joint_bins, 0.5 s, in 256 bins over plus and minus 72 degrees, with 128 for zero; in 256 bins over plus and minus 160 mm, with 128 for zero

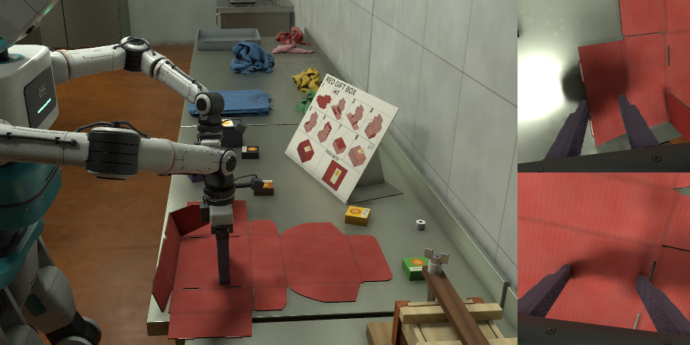R joints 90 18 -113 76 -84 68 -126, 520 -98 15, 1 0 -100, 4 -100 0, 104. L joints 91 45 -109 90 102 -62 40, 493 198 40, 0 -24 -97, -1 -97 24, 46. Torso joints 365. Base. Camera 541 -1266 750, 5 92 -40, 100 -6 -1

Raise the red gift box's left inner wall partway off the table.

128 128 128 128 128 128 128 207 128 133 134 129 139 127 121 87 128 128 128 128
